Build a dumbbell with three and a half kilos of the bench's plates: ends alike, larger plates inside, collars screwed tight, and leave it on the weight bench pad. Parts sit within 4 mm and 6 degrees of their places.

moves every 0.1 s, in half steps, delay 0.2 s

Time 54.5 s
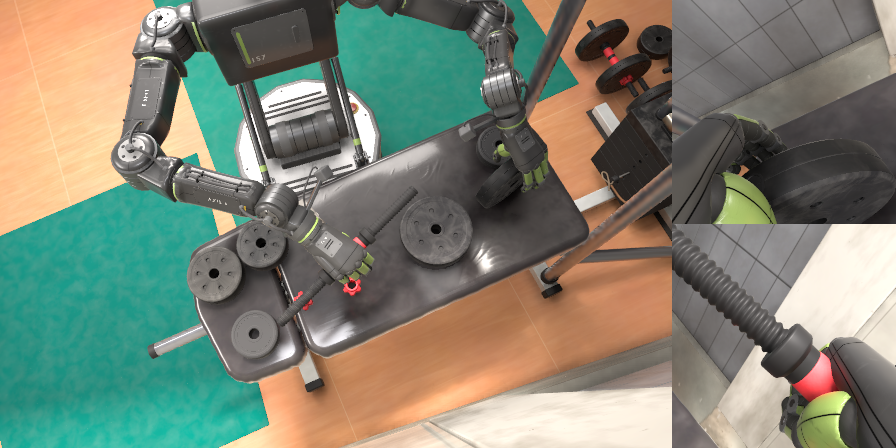C571 R488760314538591485569461439000t512558613i520539568m505538568r492532566l482531564e377729361 L569784371500600500438500578074t515498624i521409625m504408626r487407622l472406608e558768460

Lt500495500i500506500m500505500r500505500l500505501
Lt500495500i500506500m500505500r500505500l500502500
Lt500495500i500505500m500505500r500505500l500500499
Lt500495500i500505500m500505500r500505500l499497498
Lt500495500i500505500m500505500r500505500l499497498
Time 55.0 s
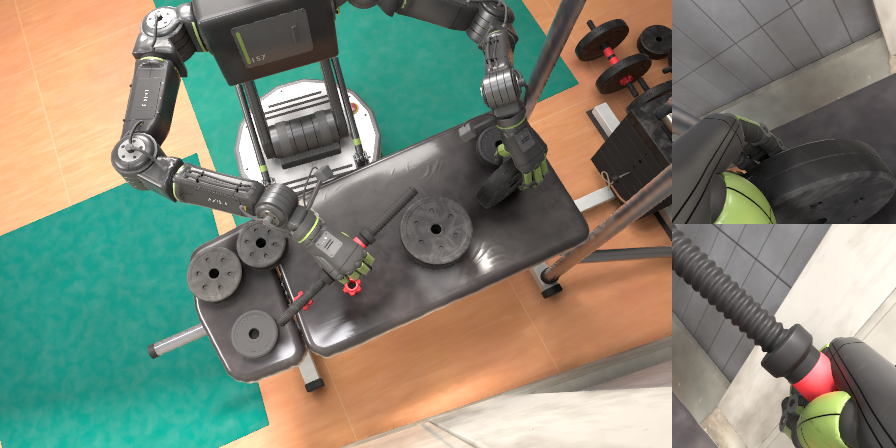C571 R488760314538591485569461439000t512558613i520539568m505538568r492532566l482531564e377730361 L569784371500600500438500578059t515491624i521418625m504415626r487415622l473417611e558768460

Lt500496500i500505500m500505500r500505500l499496498
Lt500496500i500505500m500506500r500505500l499492498
Lt500496500i500505500m500506500r500505500
Lt500496500i500504500m500506500r500505500
Lt500496500i500504500m500506500r500505500
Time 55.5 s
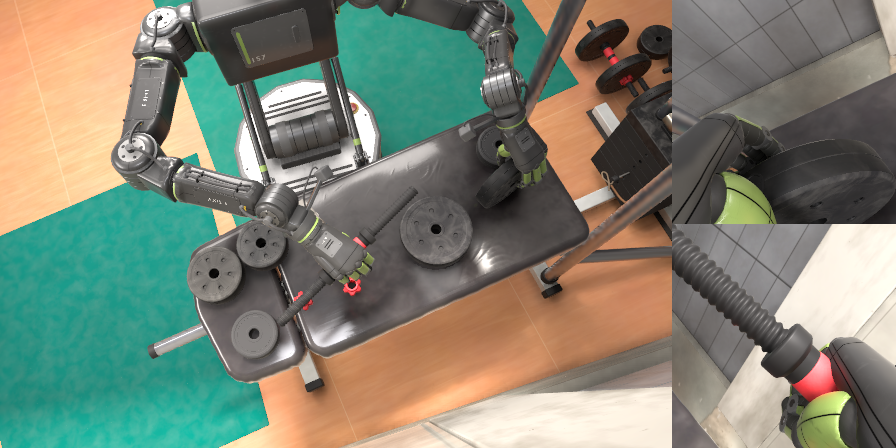C571 R488760314538591485569461439000t512558613i520539568m505538568r492532566l482531564e377730361 L569784371500600500438500578044t515484624i521426625m504424626r487423622l473414610e558768460

Lt500496500i500504500m500506500r500505500
Lt500496500i500504500m500506500r500505500
Lt500501500i500504500m500506500r500505500
Lt499500500i500499500m500501499r500506500
Lt501484497i500507498m500504498r500506500
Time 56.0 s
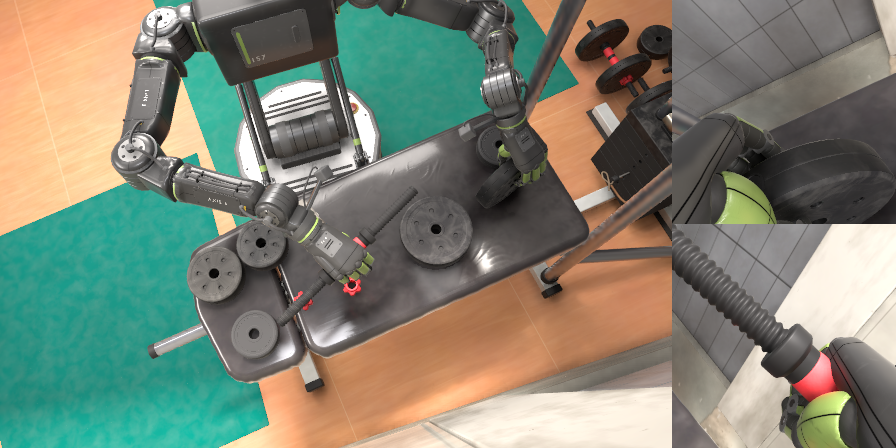C571 R488760314538591485569461439000t512558613i520539568m505538568r492532566l482531564e377730361 L569784371500600500438500578034t515480625i521432625m504432626r487430622l472410609e558768460

Lt503466489i500515495m500508496l500501500
Lt505455481i499523492m501513495r501507498l500502501
Lr501508497l500502501
Li499524492m501515495l500502501
Li500524491l500501500
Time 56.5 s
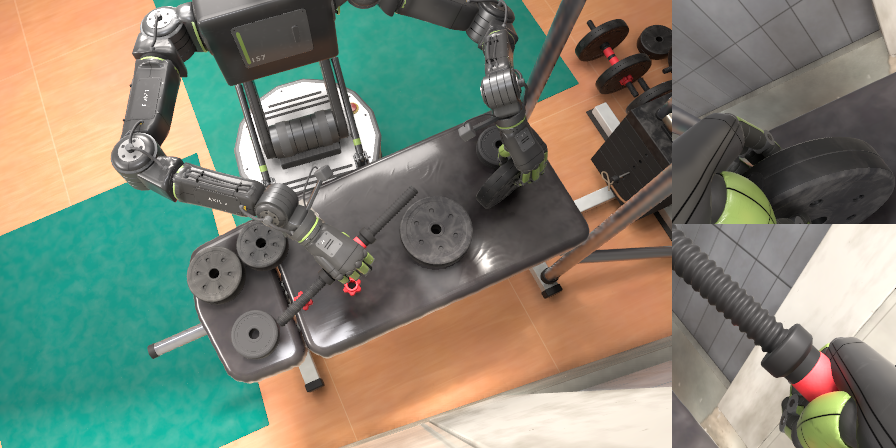C571 R488760314538591485569461439000t512558613i520539568m505538568r492532566l482531564e377730361 L568784371500600500438500579030t516477624i521433625m504433625r488435622l472411609e558768460

hold
Lt503457481
L497496501t502457481r500506498l500501500
L497478501
L497456501498500499500
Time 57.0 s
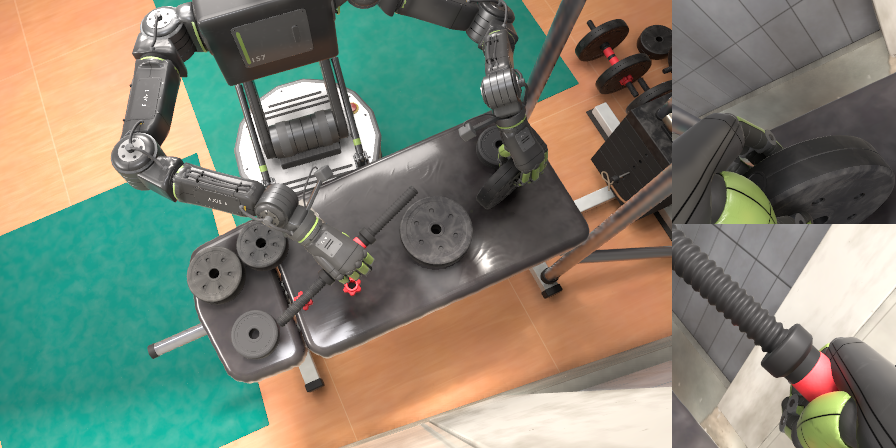C571 R488760314538591485569461439000t512558613i520539568m505538568r492532566l482531564e377730361 L569784371500600501438500578029t517478624i523433625m505433626r488436621l472413609e558768460

L493440501492498489500
L484432501489496478500
L471444494488496471500
L463458485485498468500
L451472473486504466500
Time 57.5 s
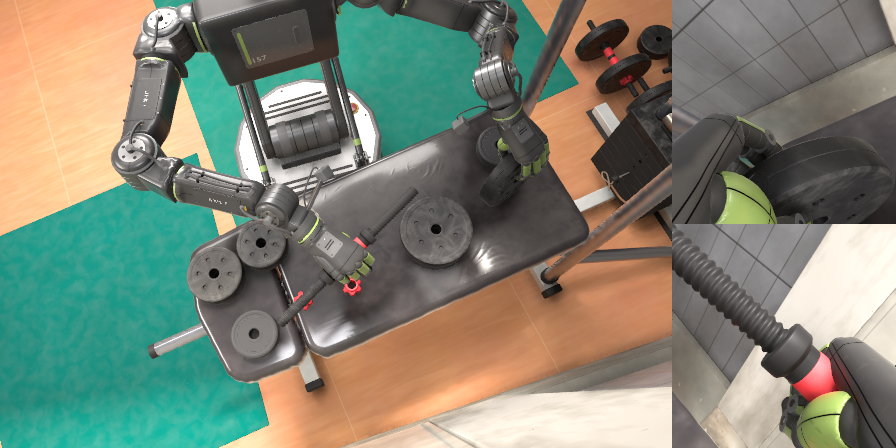C571 R488760314538591485569461439000t512558613i520539568m505538568r492532566l482531564e376729361 L567774371510599495437510577029t517478624i523433625m505433626r487436622l472414610e559766458

L442474464486508466500
L436474454485512468500
L436472450486518470500
L444470447489524472500
L451468446492528476500
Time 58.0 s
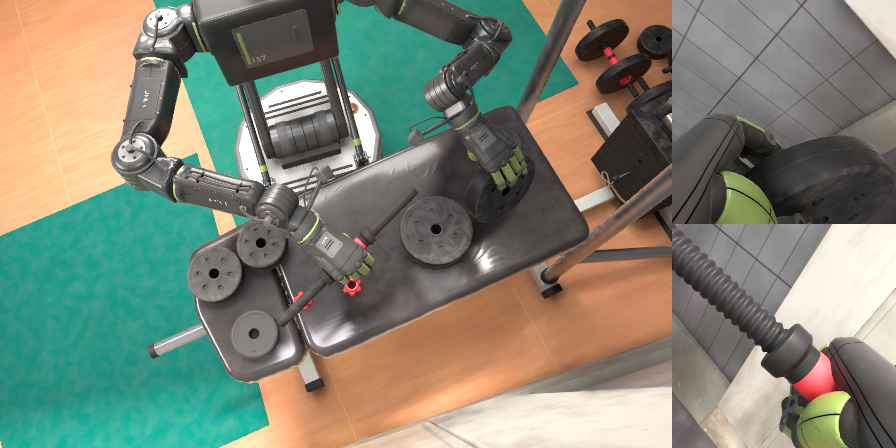C571 R488760314538591485569461439000t512558613i520539568m505538568r492532566l482531564e376729361 L555768360538591481450537578029t517478624i523433625m505433626r487436622l472414610e555769449

L464462448495532479500
L475458452497534483500
L486454457500534487500
L495452462504536488500t500456481m500513494r501507498l500501500
L503448468505536489500
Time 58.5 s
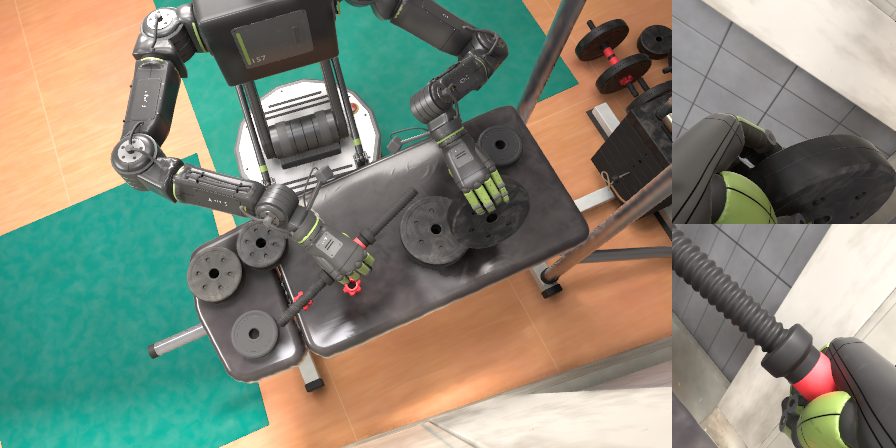C571 R488760314538591485569461439000t512558613i520539568m505538568r492532566l482531564e376729361 L546760344545582465481547586029t518478624i523433625m505434626r487436622l472414610e552769440

L510446476506534492500
L514444482510534494500
L515442488513534493500
L513444493513532491500r501508497l500501500
L510444498515532492500
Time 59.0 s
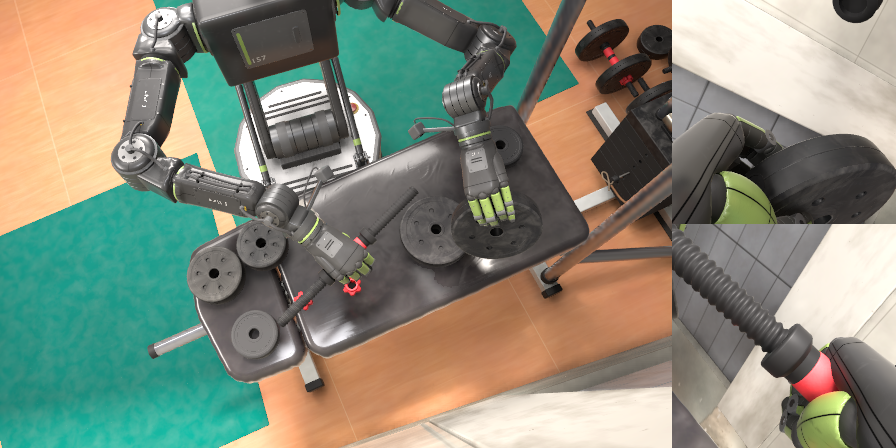C571 R488760314538591485569461439000t512558613i520539568m505538568r492532566l482531564e376729361 L548748336538583459513539591029t518478624i523433625m505434626r488436622l472415610e554760437

L507446504518530491500
L505448507518530491500
L500452513519530489500
L495452518522528489500
L489456521522526487500
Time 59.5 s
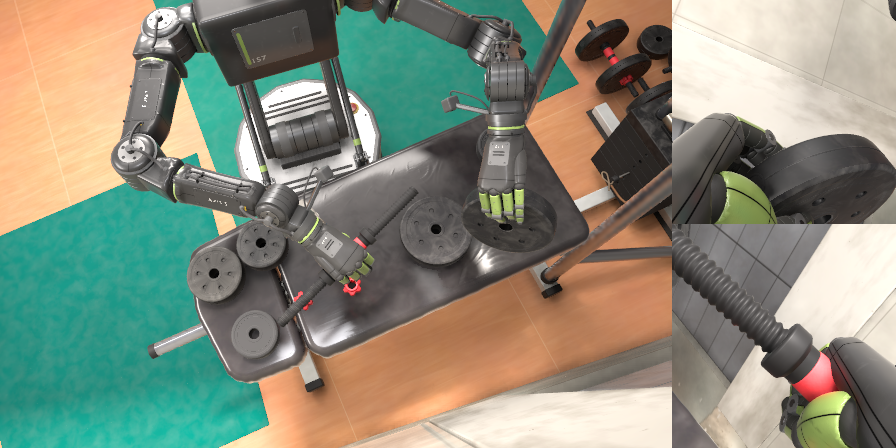C571 R488760314538591485569461439000t512558613i520539568m505538568r492532566l482531564e376729361 L552737335531588464542521588029t518478624i523433625m505434626r488436622l472416610e554747430

L480460526522524487500t499456481l500501500
L473466531522522487500
L468470533523522485500
L463476533523518485500
L462482530520516488500
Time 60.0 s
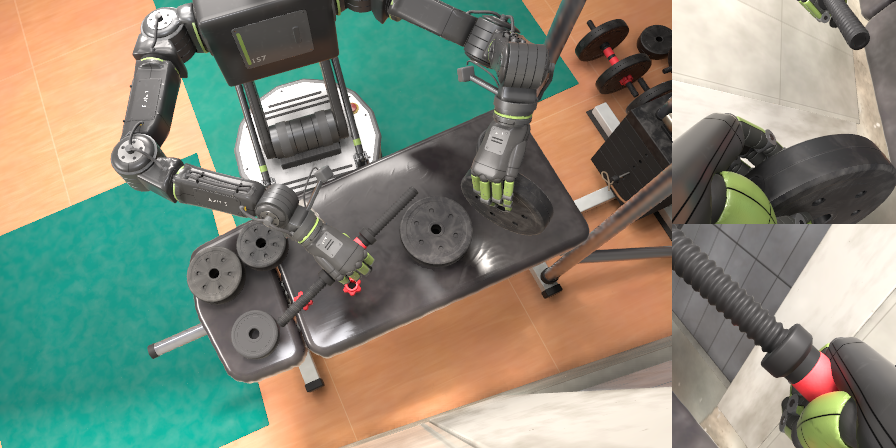C571 R488760314538591485569461439000t512558613i520539568m505538568r492532566l482531564e376729361 L548728341533591477563497577029t517478624i523433625m505433626r488436622l472417610e550734423

L473488522511510492500
hold
hold
hold
L494492504
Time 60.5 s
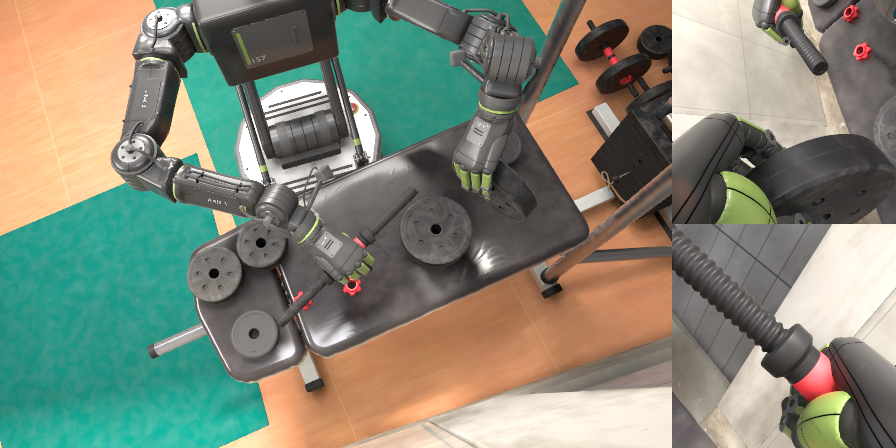C571 R488760314538591485569461439000t512558613i520539568m505538568r492532566l482531564e376729361 L543726346537591484570483569029t517478624i523433625m505433626r488436622l472417610e547729420

hold
L491492504
L491492504501500498500
Lt498457481i497524491r500509496
L493492505499500497500
hold
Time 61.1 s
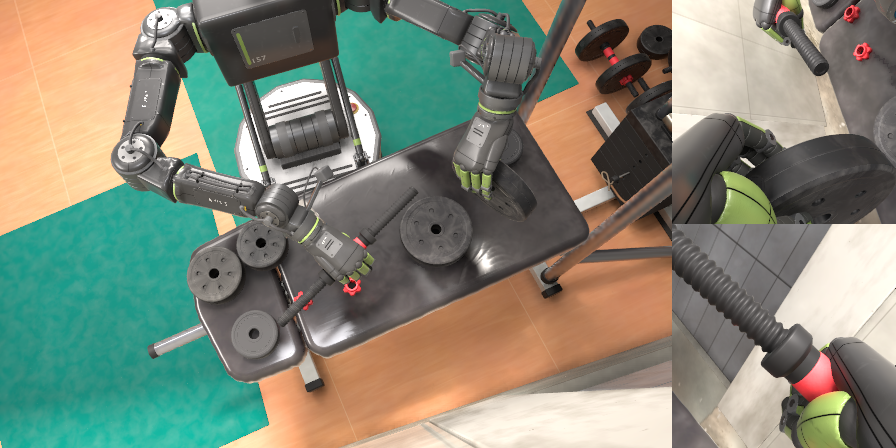C571 R488760314538591485569461439000t512558613i520539568m505538568r492532566l482531564e376729361 L543726346537592485570483569029t517478624i523433625m505433626r488436622l472417610e547729420

hold
L478492516
L462490530e511496514
L450486542e518488527
L442484549e519484530
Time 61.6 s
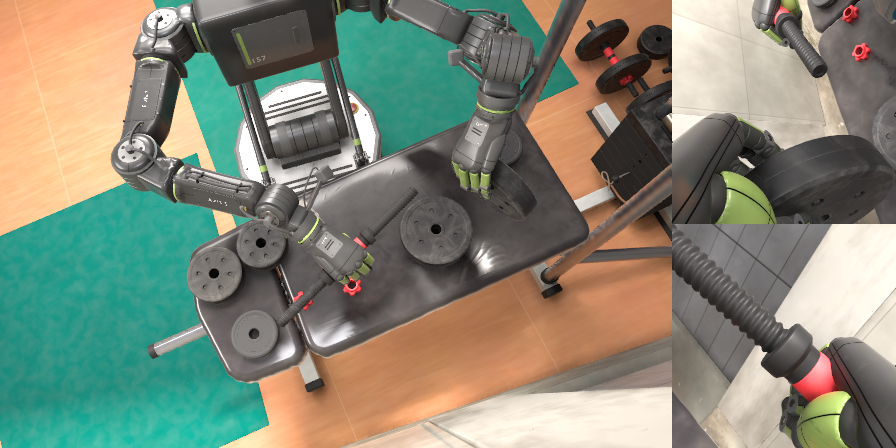C571 R488760313538591485569461439000t512558613i520539568m505538568r492532566l482531564e376729361 L542726347538591485570483569029t516478624i521433625m504433626r487436622l472417610e547729420

L439486550e513494522
L442486547e511494522
L451488540500500500500e510490521
L462488530e505492512
L478490518e504500506
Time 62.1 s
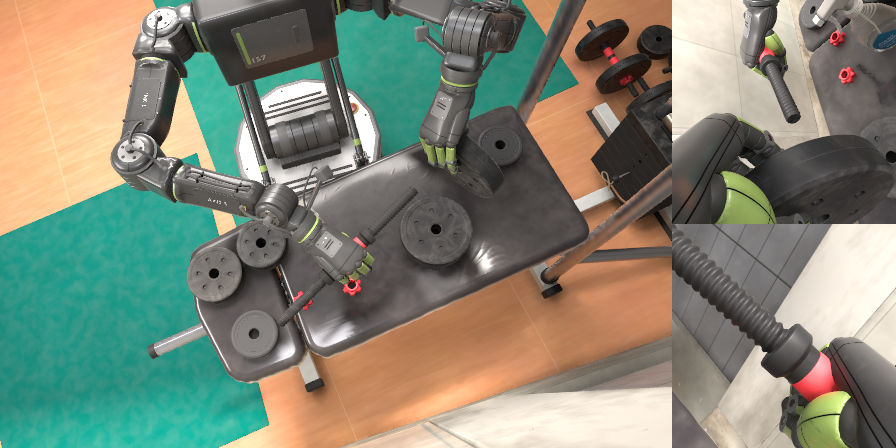C571 R488760314538591485569461439000t512558613i520539568m505538568r492532566l482531564e376729361 L528724359538591484570483569029t516478624i521433625m504433626r487436622l472417610e551726427

L489492508e503504504
Le502506501
hold
hold
hold
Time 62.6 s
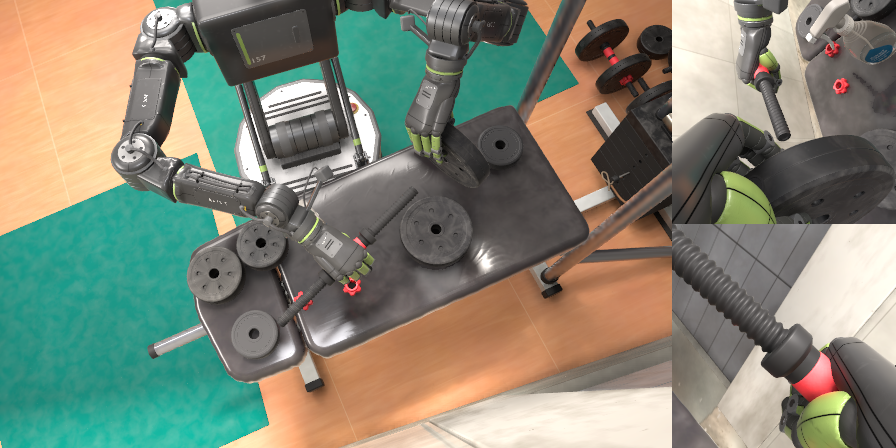C571 R488760314538591485569461439000t512558613i520539568m505538568r492532566l482531564e377729361 L523724363537591485570483569029t516478624i521433625m504433626r487436622l472417610e552724429

hold
hold
L496492503
hold
hold
hold
